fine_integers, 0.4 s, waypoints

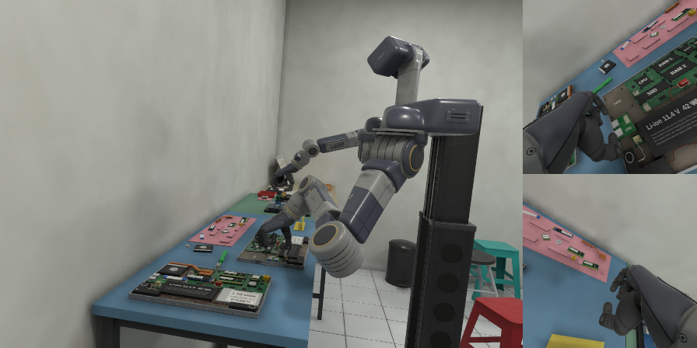R 432 -428 152, 0 1 -100, 98 -20 0, 12, tips 18 28 106, 17 66 108, 6 43 74, -10 41 66, -21 39 60. L 389 67 48, -3 -10 -99, -100 3 3, 23, tips 16 -20 107, 16 -73 108, 7 -44 70, -10 -41 60, -22 -41 55. Base. Camera 260 1132 404, 17 -98 -11, -98 -18 7
43177,-42813,15161,-24328,-19784,-81,1167,1760,2800,10604,1734,6622,10783,649,4312,7445,-1004,4054,6589,-2118,3868,5974,38945,6738,4800,21264,-21886,738,2316,1637,-2033,10658,1639,-7313,10819,655,-4385,6977,-975,-4119,6015,-2193,-4108,5512,0,0,0

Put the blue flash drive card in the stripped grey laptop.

43186,-42805,15159,-24326,-19782,-82,1223,1762,2794,10605,1732,6674,10762,648,4318,7462,-1007,4060,6587,-2088,3862,5979,38971,6786,5074,21273,-21885,721,2312,1624,-2045,10658,1643,-7285,10818,654,-4365,7324,-967,-4017,6579,-2130,-3945,5917,-13,3,-2
